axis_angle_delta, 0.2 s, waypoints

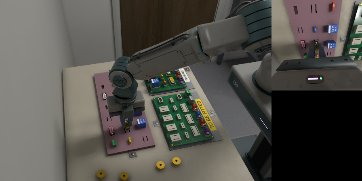R 624 34 31, 0 1 -100, -100 -2 0, 13. Base. Camera 711 566 730, -15 -69 -71, -98 22 0

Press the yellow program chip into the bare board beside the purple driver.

position: -1.6 0.5 1.5; rotation: 0.00 0.00 1.00 16.4; gripper: 0.0
base: 0.0 0.0 0.0
